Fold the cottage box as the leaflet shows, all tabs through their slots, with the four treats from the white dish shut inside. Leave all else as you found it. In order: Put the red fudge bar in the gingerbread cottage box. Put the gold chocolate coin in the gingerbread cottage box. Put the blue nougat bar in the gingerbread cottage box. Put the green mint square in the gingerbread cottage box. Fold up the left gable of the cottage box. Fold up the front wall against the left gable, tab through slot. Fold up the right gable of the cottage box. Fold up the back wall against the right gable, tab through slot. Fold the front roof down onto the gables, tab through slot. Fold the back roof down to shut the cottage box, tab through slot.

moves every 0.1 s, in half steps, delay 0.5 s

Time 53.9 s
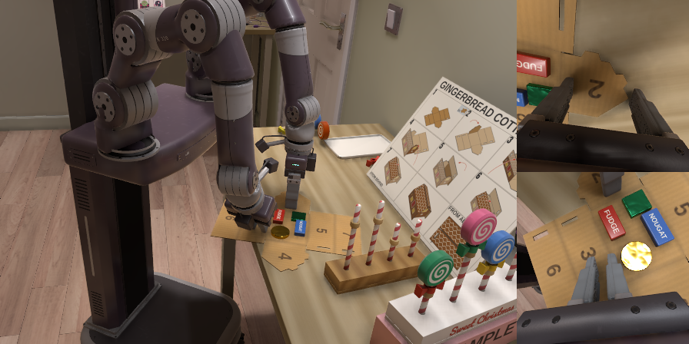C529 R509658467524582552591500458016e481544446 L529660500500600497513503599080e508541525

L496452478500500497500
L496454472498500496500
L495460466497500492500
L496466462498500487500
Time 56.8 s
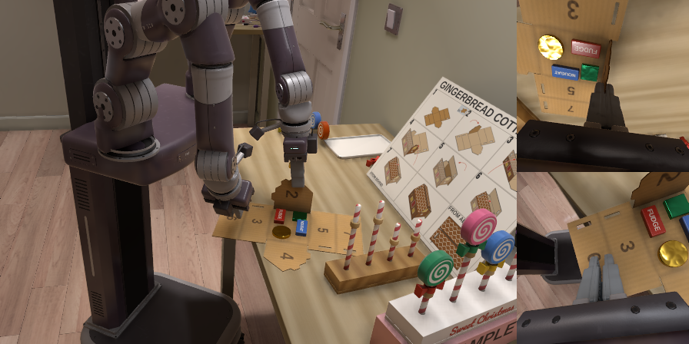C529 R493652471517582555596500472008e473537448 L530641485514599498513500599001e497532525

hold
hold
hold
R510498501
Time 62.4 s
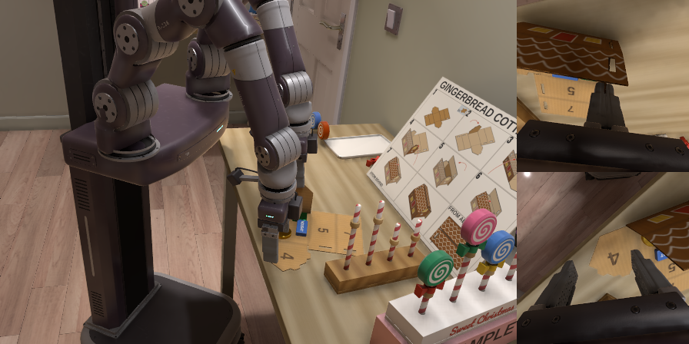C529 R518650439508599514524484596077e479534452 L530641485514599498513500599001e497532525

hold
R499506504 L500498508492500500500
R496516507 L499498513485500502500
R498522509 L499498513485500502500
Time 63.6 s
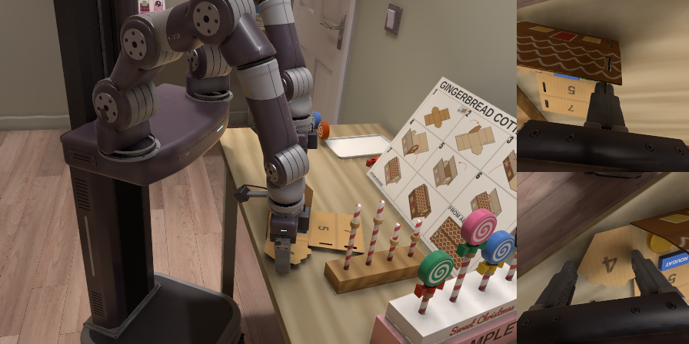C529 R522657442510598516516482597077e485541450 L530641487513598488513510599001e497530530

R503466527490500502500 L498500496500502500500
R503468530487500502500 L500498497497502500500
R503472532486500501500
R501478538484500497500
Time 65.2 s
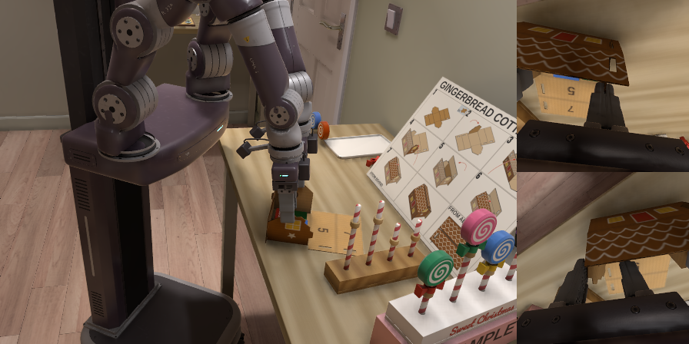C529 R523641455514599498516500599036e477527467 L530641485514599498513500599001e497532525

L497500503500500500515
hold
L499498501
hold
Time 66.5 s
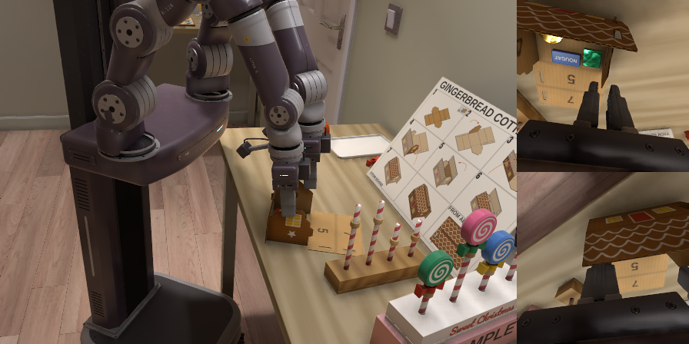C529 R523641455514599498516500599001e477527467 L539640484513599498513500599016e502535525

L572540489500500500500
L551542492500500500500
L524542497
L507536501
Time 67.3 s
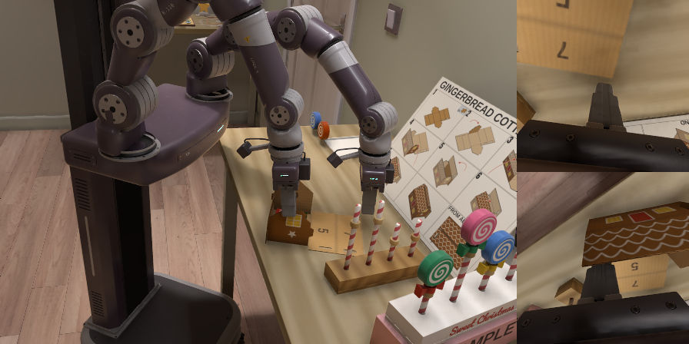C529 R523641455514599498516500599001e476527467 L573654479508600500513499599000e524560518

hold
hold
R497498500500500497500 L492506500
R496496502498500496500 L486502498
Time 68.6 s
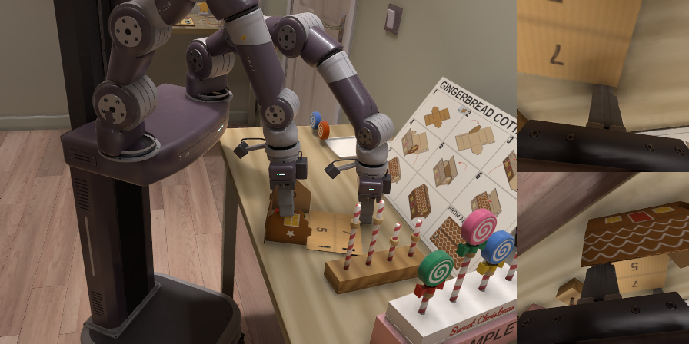C529 R522641455515599497515500599001e475527468 L571659478509600499513500599000e524562517

R503498503501502499500 L472448504
L463450505
L458452505
L448458507500500503500
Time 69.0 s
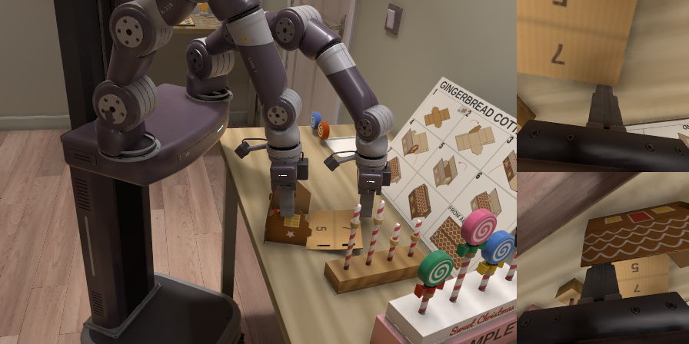C529 R522641455513599498515500599001e476527467 L570654479509600499513500599000e523557518

L442466507500500506500
L440480508500500508500
L438494503498500511500
L443514495494500513500
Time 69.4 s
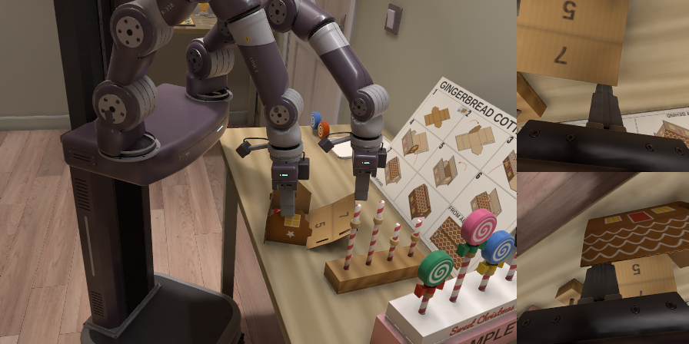C529 R522641455513599498515500599001e476527467 L565642479509600499513500599000e518548521

L454530483488500511500
L467542473484500509500
L474550472483500507500
R501500501 L485538478486500504500
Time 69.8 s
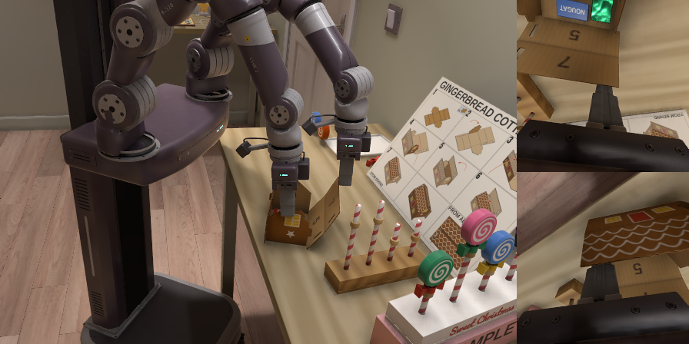C529 R523641455513599498515500599001e476527467 L554635480507600498514501599000e511540523

L485522489490500502500
L484512497494500500500
L484506499
L490502502
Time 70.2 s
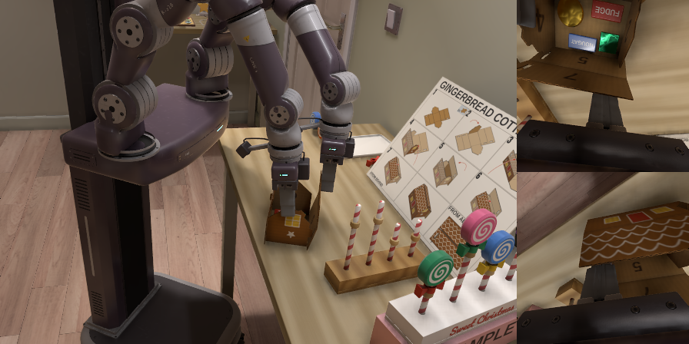C529 R523641455513599498515500599001e477527467 L544640477499600490513510599000e509540523

hold
hold
L516496503
L533486508499500499500
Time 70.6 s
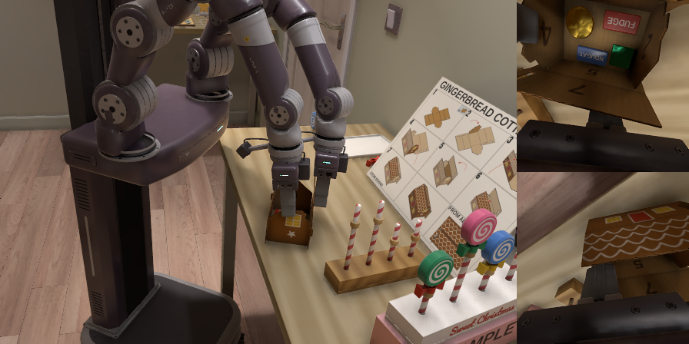C529 R523641455514599498515500599001e476527467 L542646473498599483513517598000e510542521

L532462524494498495500
R497498503500500500515 L518438543491496492500
L510426552490496491500
R497492503 L510428555488496489521
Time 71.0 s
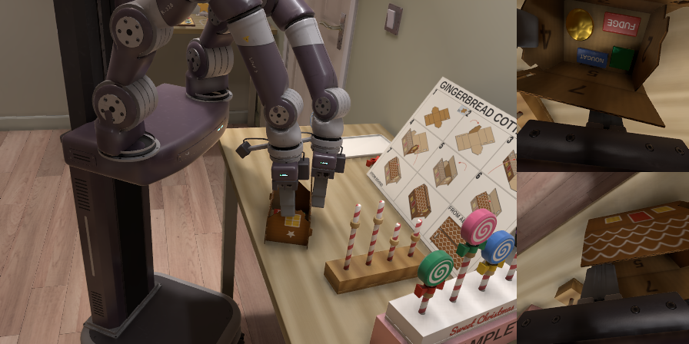C529 R523641455513599498515500599001e476527467 L541647473498599483513517598000e509542521

R494462500 L507438558482494484500
R490430502500500500497 L502448558476492479540
R486430509504502498500 L493460558472490475539
R487444515510504498500 L491474559472490472500
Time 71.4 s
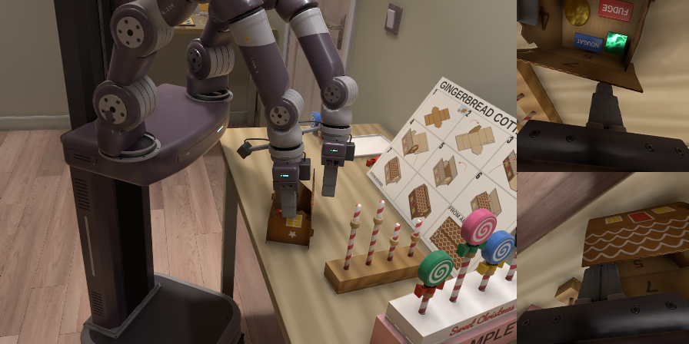C529 R523641455514599498515500599016e476527467 L547639478501598479512521597000e509537527

R488462522521510497496 L494486548479490476500
R486484536537516495500 L499494526489494488500
R487496547548520492500
R489500552553520489500
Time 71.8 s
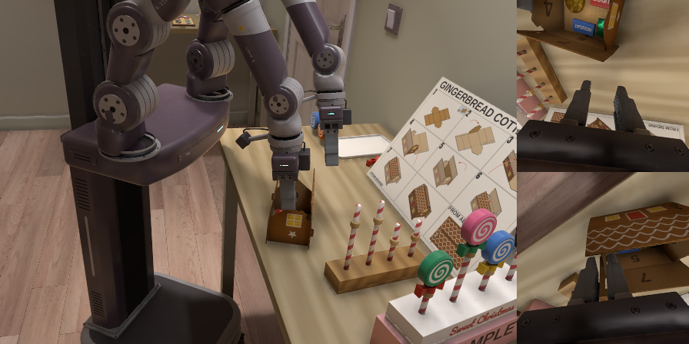C529 R522633456514599498515500599015e471523469 L548626490514593466511533594040e500526542

R491504549550520489492
R492510541543518491500
R493516529529512494500
R496522513514504496500
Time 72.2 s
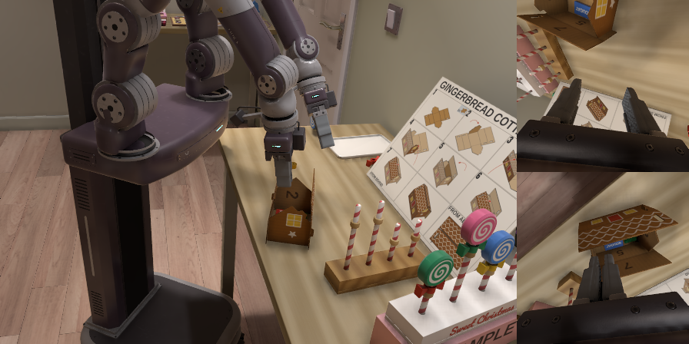C529 R519625461517598513522483596008e463520469 L547622500532583453512546588060e488527555

R496520504
R496510502
hold
hold
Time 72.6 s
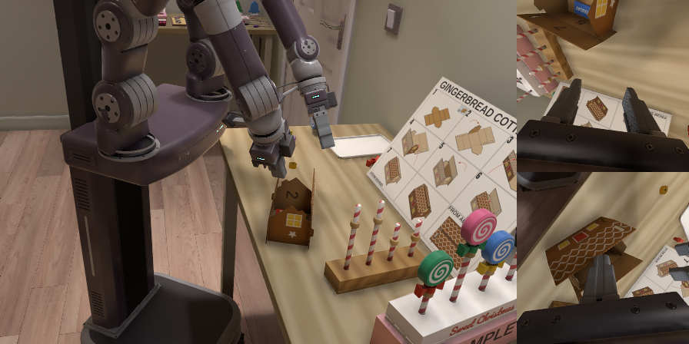C529 R517626471528586543533449580000e463522465 L547622500531583453511545588060e488527555

hold
hold
hold
L499498499
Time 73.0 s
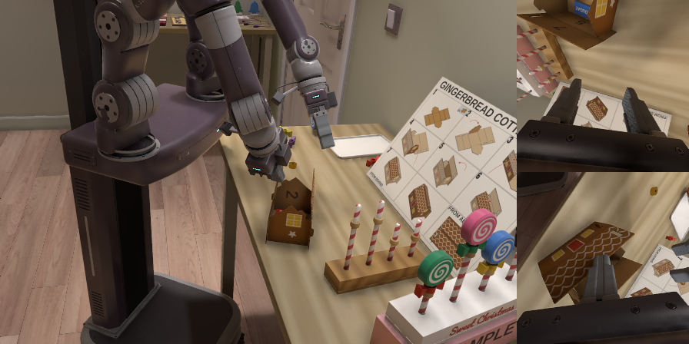C529 R517629472531582548533444576000e466524462 L547622500531583453511545588060e488527555

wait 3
R508506500
R520508499
R524510497 L500500500
R524512497
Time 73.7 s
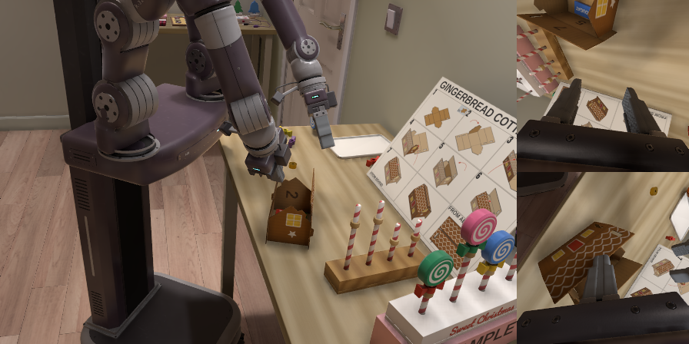C529 R517629472531582548533444576000e465524462 L547622499531583453511545588060e488527555

R522514496
R521516497
R517518499
R511516499
R506510500
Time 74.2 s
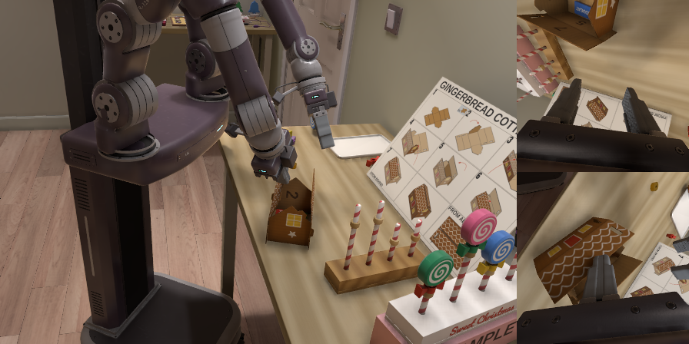C529 R521630472531582548533444576000e468526462 L547622499531583453511545588060e488527555

hold
hold
R500472500499502501500
R504446498499504501500
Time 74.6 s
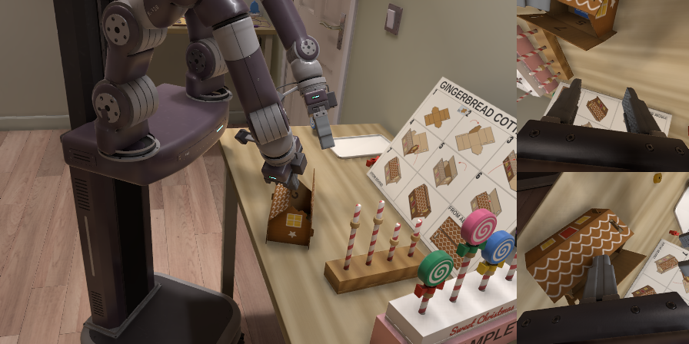C529 R526633471530582548533444576000e473529460 L547622499531583453511545588060e488527555

R522452496503512505500
R541474493506518511500
R544498493508520512500
R537516495505516510500
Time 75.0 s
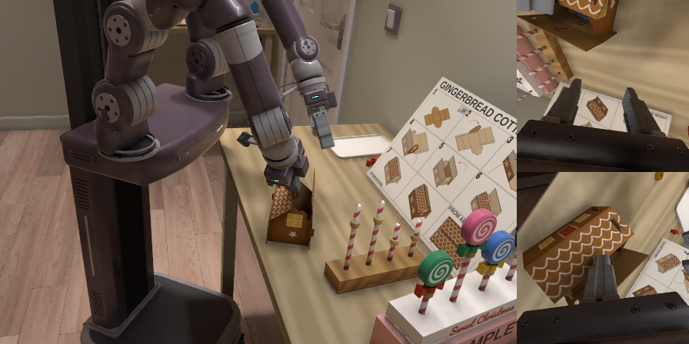C529 R526634471531582548533443576000e474530460 L547622499531583453511545588060e488527555

R520522496502510504500
R504520498
R497510500
hold
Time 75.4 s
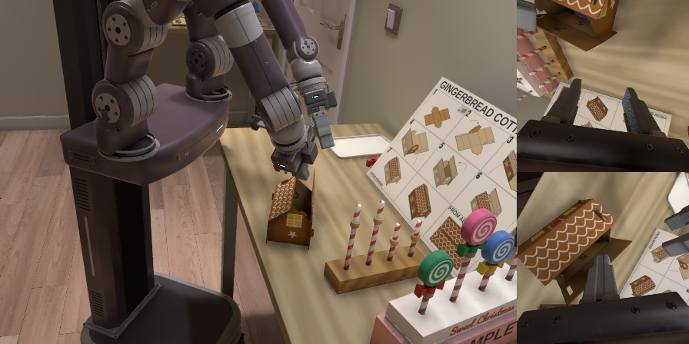C529 R531625470531583547542444571000e472526462 L547622500531583453511545588060e488527555

R499506501
hold
R496506502
R486506504
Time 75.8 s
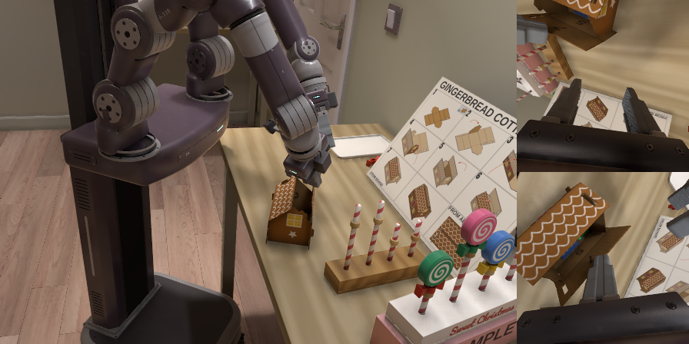C529 R537629469531583547550444566000e477529460 L547622499531583453511545588060e488527555

R476508506
R472510507
R471512506
R471514506
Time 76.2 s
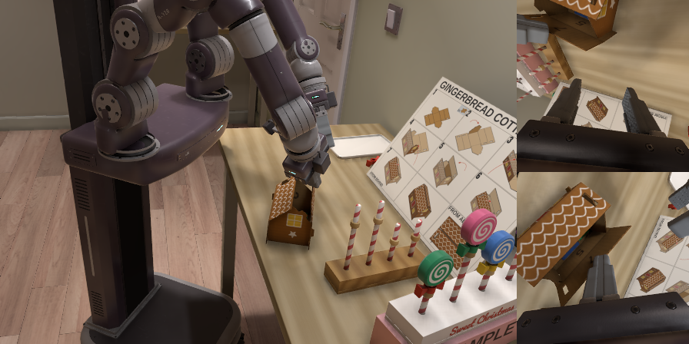C529 R537629469531583547550444566000e477530460 L547622499531583453511545588060e488527555

R473516506
R476516506
R480516504
Re507502495
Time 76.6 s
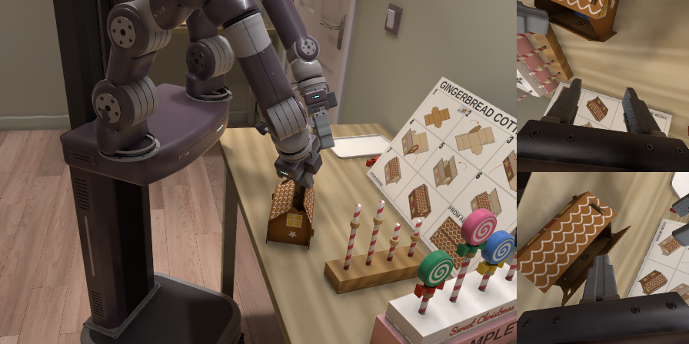C529 R532630470531583547550444566000e475529461 L547622499531583453511545588060e488527555

R493506502
hold
hold
R497482500500498500510
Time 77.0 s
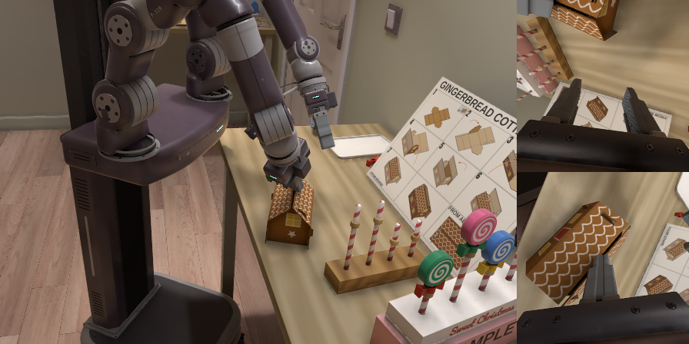C529 R527634471531583547550444566000e474529460 L547622499531583453511545588060e488527555

R491458495500500500534
R475442480500500500500
R457436467499500501540
R448434456
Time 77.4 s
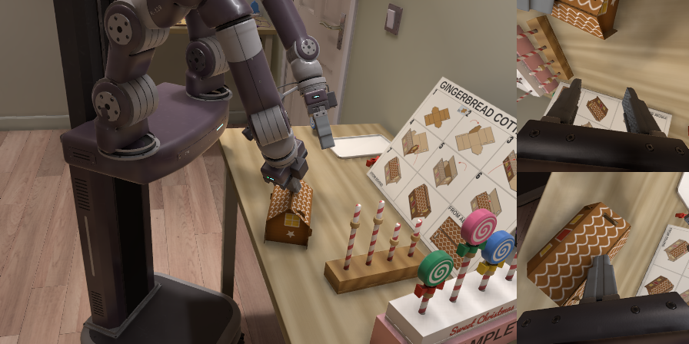C529 R527634471531583547550444566000e474529460 L547622499531583453511545588060e488526554

R448440453
R466464472501498501500
R488488492
hold
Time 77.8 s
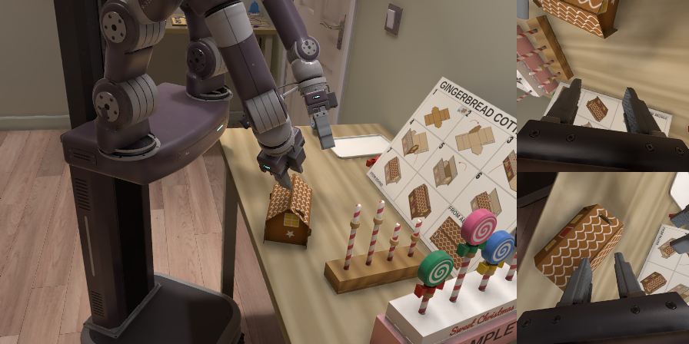C529 R523625468531583547550444566048e468524461 L547622499531583453511545588060e488526554

hold
hold
hold
hold
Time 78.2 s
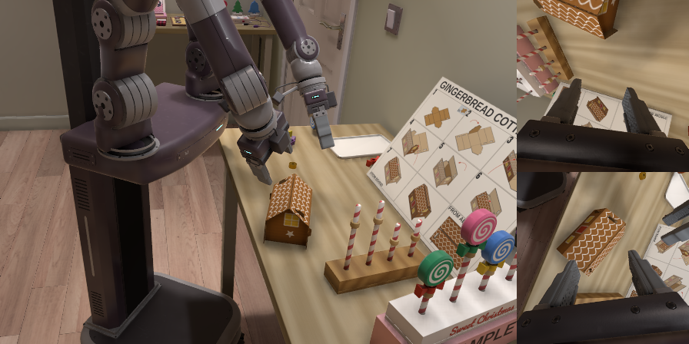C529 R514615460531583547550444566070e457519462 L547622499531583453511545588060e488526554

hold
hold
hold
hold
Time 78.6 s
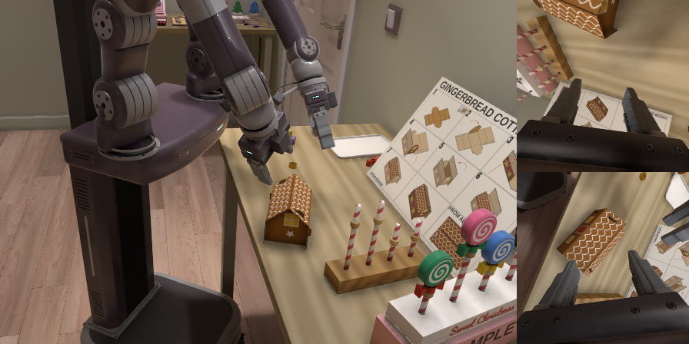C529 R515615460531583547550444566070e458519462 L547622499531583453511545588060e488526554

hold
hold
hold
hold
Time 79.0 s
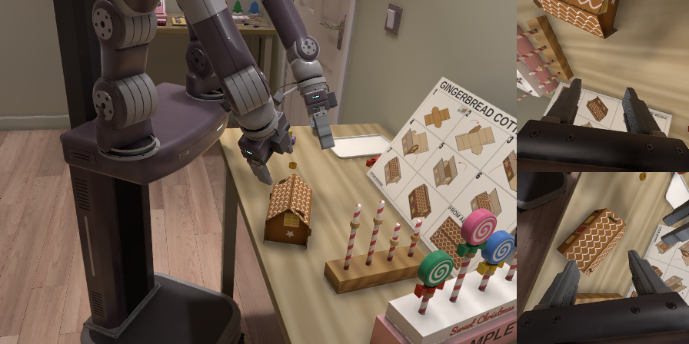C529 R515615460530583547550444566070e458519462 L547622499531583453511545588060e488526554

hold
hold
hold
hold
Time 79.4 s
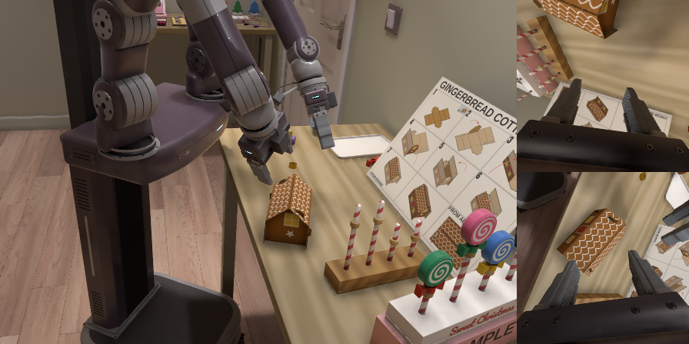C529 R515615460530583547550444566070e458519462 L547622499531583453511545588060e488526554

done
